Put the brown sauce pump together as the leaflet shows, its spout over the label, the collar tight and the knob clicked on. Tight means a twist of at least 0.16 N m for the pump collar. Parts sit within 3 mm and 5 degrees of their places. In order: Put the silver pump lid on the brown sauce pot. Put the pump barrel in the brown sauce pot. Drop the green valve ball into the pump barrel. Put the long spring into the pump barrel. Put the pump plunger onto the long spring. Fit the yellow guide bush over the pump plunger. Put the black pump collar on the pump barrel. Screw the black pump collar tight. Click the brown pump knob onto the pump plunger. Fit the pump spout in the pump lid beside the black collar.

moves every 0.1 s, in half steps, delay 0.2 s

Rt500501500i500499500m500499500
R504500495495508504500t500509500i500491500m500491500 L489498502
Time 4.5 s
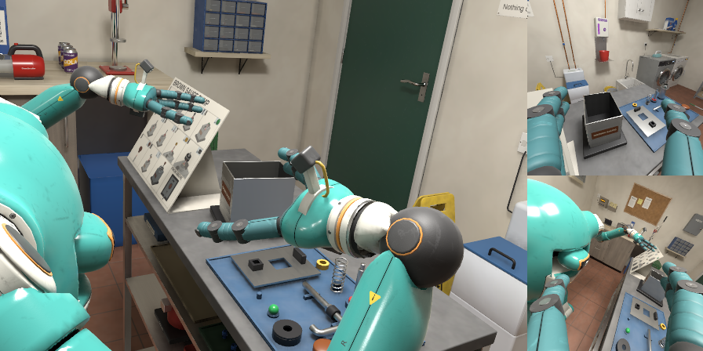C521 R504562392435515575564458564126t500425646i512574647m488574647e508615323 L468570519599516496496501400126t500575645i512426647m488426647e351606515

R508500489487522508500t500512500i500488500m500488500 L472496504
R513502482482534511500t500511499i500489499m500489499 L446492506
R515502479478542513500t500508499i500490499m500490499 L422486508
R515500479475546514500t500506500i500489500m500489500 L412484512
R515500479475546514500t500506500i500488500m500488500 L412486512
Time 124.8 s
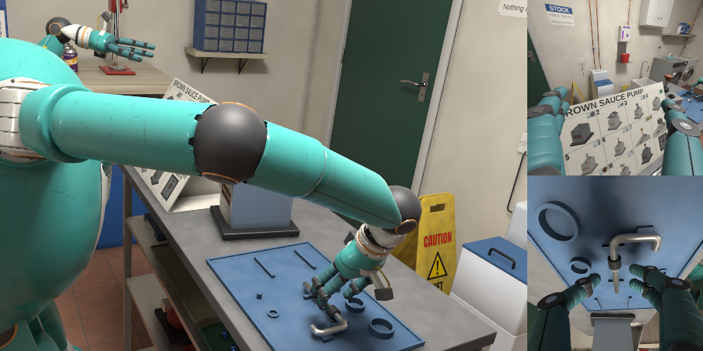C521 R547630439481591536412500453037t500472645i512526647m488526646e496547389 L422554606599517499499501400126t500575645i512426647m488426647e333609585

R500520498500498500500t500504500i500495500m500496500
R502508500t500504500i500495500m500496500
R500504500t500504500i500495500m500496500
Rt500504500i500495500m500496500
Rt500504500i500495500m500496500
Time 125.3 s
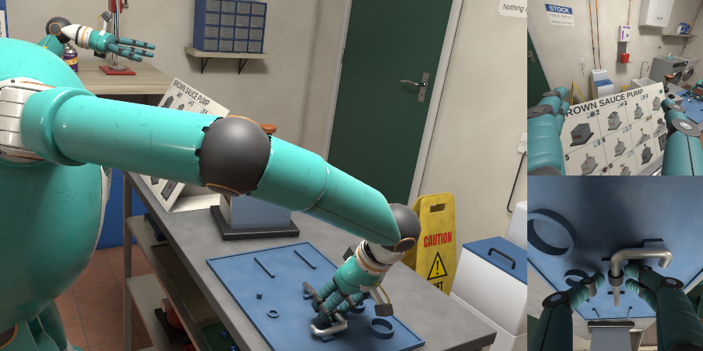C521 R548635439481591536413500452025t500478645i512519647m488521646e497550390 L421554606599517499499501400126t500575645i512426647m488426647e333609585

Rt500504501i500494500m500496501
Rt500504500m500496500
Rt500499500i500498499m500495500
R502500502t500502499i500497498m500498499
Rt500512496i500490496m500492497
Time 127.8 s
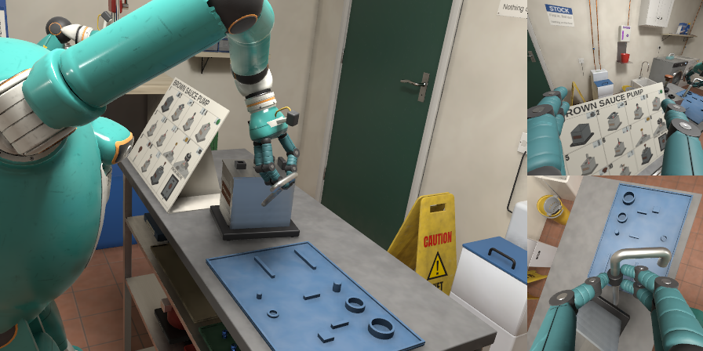C521 R518588489547586479439514422014t500484645i512516647m488514646e487505435 L422554606599517499499501400126t500575645i512426647m488426647e333609585

R448444589467484461500
R448446587470484465500
R446446587472484467500e410498611
R446450587474486471500
R449460582479490476500
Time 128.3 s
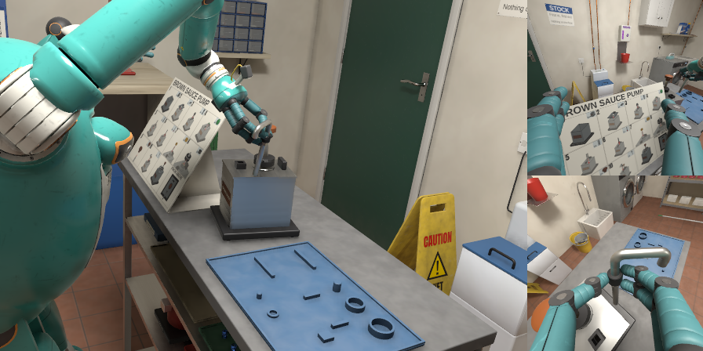C521 R505573513575556466455506411014t500484645i512516647m488514646e468501469 L422554606599517499499501400126t500575645i512426647m488426647e333609585

R456474572484492482500
R473496545491494489500
R488514521
R498514504
hold
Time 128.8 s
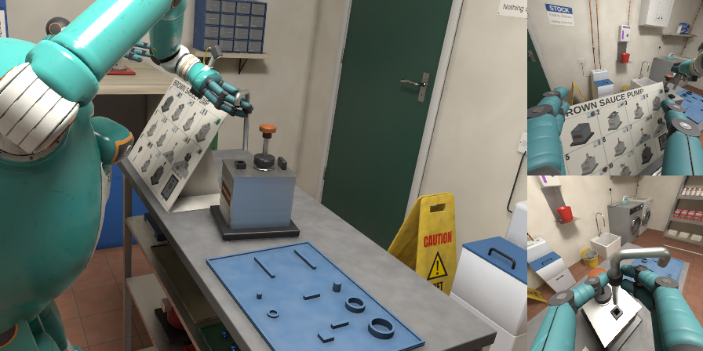C521 R496568528584541464461500408014t500484645i512516647m488514646e455507485 L421554606599517499499501400126t500575645i512426647m488426647e333609585

R500500500
hold
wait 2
R498510500500500502500
R496518500
R496522500498500504500
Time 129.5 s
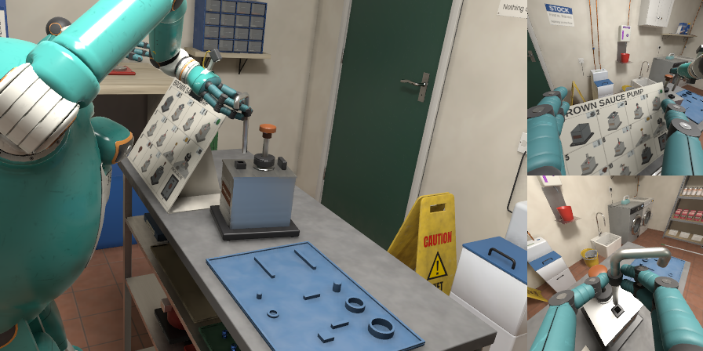C521 R496569528584541465461500408014t500484645i512516647m488514646e455507485 L422554606599517499499501400126t500575645i512426647m488426647e333609585

R496522500
R498520500498500502500
R500516500
R500512500t500519491i500483493
R500508500t500521490i500481492m500485494
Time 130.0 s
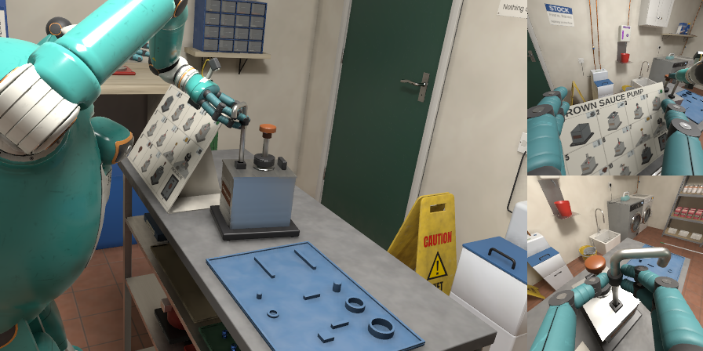C521 R495575528583543464461498408014t500484645i512516647m488514646e456510487 L422554606599517499499501400126t500575645i512426647m488426647e333609585

R500504500t500524488i500480491m500483492
Rt500525487i500479490m500482492
hold
hold
R500518500
R500538500
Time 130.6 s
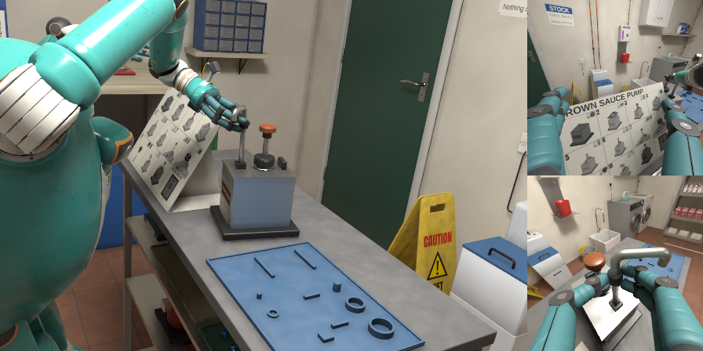C521 R495576528583543464461498408014t500484645i512515647m488514646e456511487 L422554606599517499499501400126t500575645i512426647m488426647e333609585

R500554500
R500558500t500522489i500481492m500484493
R500556500t500517492i500485494m500488495
R498550500
R500534500
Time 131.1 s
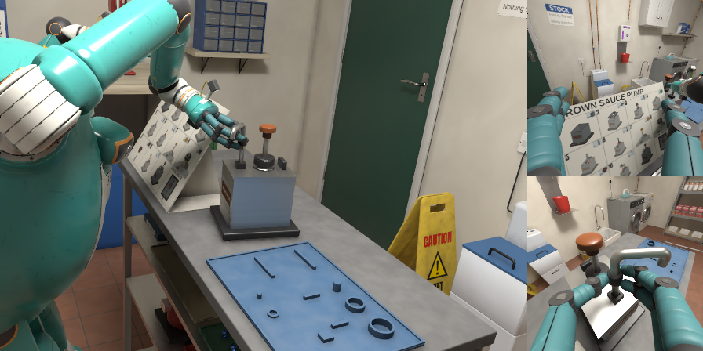C521 R495588528583543464461498408014t500484645i512515647m488514646e457517490 L422554606599517499499501400126t500575645i512426647m488426647e333609585

R500522500
hold
hold
hold
Rt500509497i500492497m500494498
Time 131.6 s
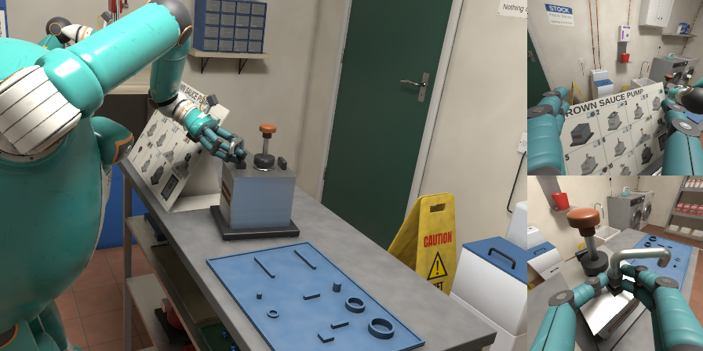C521 R495595528583543464461498408014t500484645i512516647m488514646e458522493 L422554606599517499499501400126t500575645i512426647m488426647e333609585

Rt500501500i500499500m500499500
Rt500499500i500501500m500501500
Rt500498500i500503500m500503500
Rt500497500i500504500m500504500
R500500500t500492500i500508500m500509500
Rt500492500i500508500m500509500
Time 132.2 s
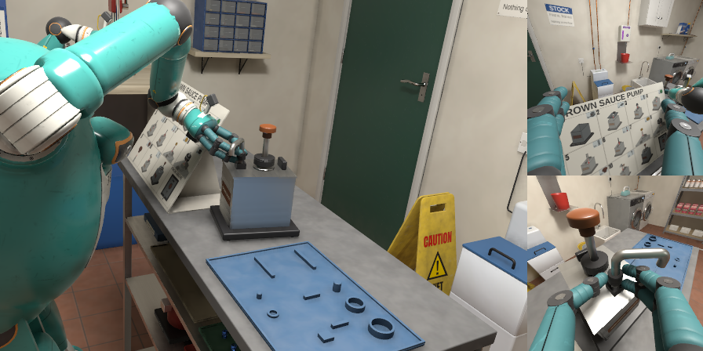C521 R495595528583543464461498408020t500481645i512519647m488517646e458522493 L422554606599517499499501400126t500575645i512426647m488426647e333609585

Rt500494500m500507500
hold
hold
R492496503t500499500m500501500
R479490508
R471474511498494504500
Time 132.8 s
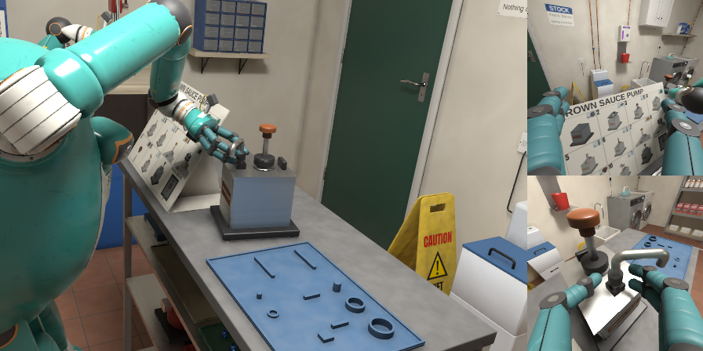C521 R495595528583543464461498408037t500473646i512527647m488526646e458522493 L422554606599517499499501400126t500575645i512426647m488426647e333609585

R473454509495486513500
R482448504491474523500
R494454499486460532500
R503462494482452538500
R505466493481448540500
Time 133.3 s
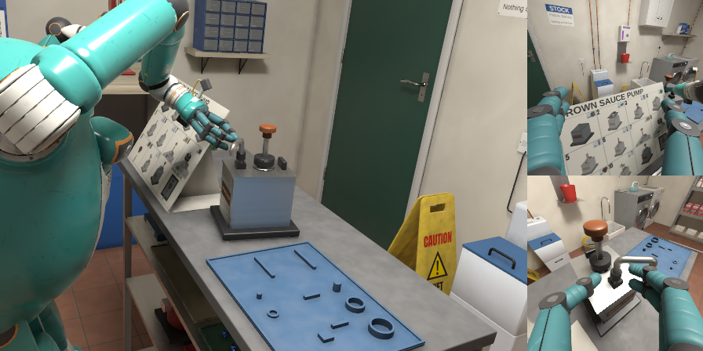C521 R489585531582551474476489403038t500472646i512527647m488527646e459510485 L421554606599517499499501400126t500575645i512426647m488426647e333609585

R505470493481450540500
R505470493481450542500
R507472491481448542500
R507474491481448540500e552498426
R509476489481448540500
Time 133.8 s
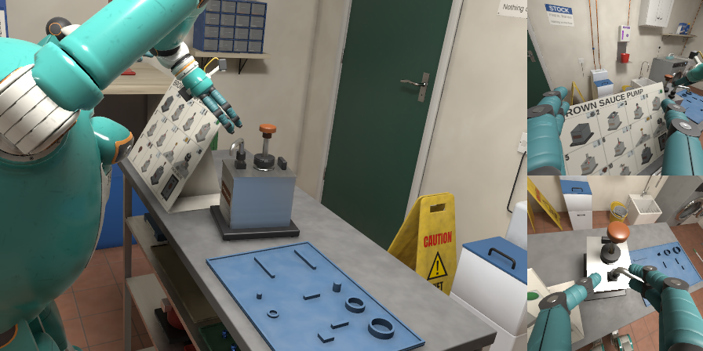C521 R489576530563577499530474408038t500472646i512527647m488527646e475502462 L421554606599517499499501400126t500575645i512426647m488426647e333609585

R511476489481448542500
R514480484481448542500
R516488480481448540500
R518502478482450540500
R518516478482450540500
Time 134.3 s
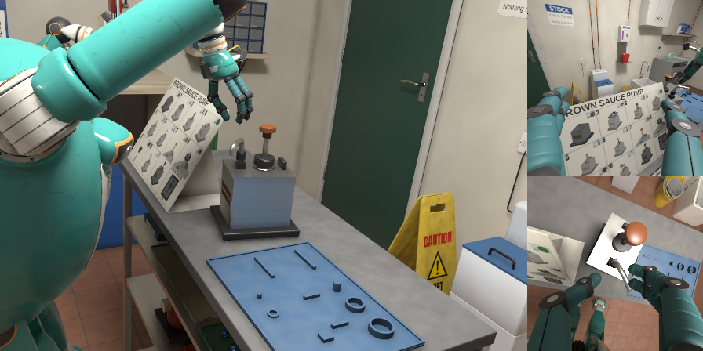C521 R491571526527596507577482439038t500472646i512527647m488527646e487508448 L422554606599517499499501400126t500575645i512426647m488426647e333609585

R514524482485460530500
R507524489492478515500
R502520496497492506500
hold
hold
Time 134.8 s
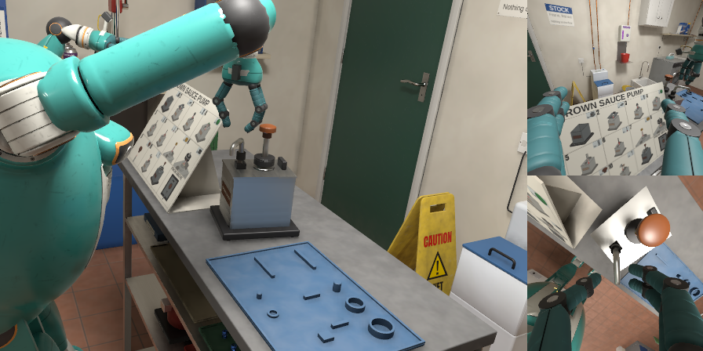C521 R494575521500600500595500470038t500472646i512527647m488527646e493518447 L422554606599517499499501400126t500575645i512426647m488426647e333609585

hold
hold
hold
R502520498504500498500t500505500i500494499m500495500
R504538496508502497500
R506540495t500505500i500494500m500495500
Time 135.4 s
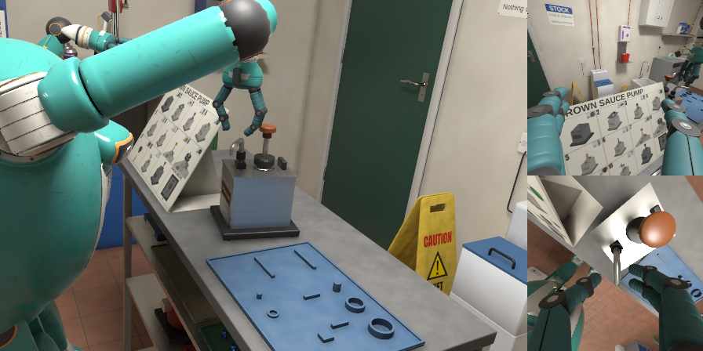C521 R494576521500600500595500470038t500472646i512527647m488527646e493518447 L422554606599517499499501400126t500575645i512426647m488426647e333609585

R504528498t500505500i500495500m500495500
R500516500t500505500i500495500m500495500
Rt500505500i500495500m500495500
Rt500505500i500495500m500495500
Rt500505500i500495500m500495500
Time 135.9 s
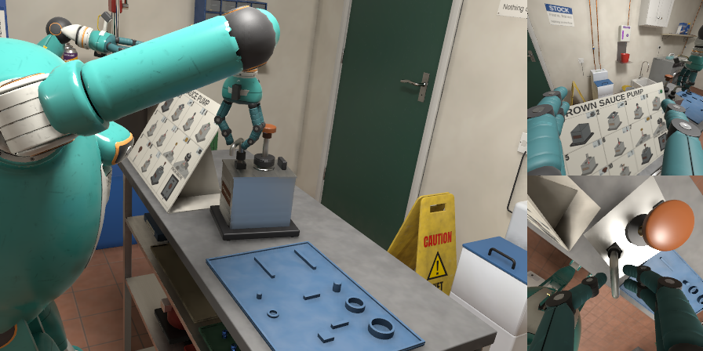C521 R495584521501600503595500469019t500481646i512517647m488518646e496522444 L422554606599517499499501400126t500575645i512426647m488426647e333609585

Rt500505500i500495500m500495500
Rt500505500i500495500m500495500
Rt500503500i500499500m500495500
Rt500503499i500497499m500498499
R500500500500502500500t500509496i500492497m500494497
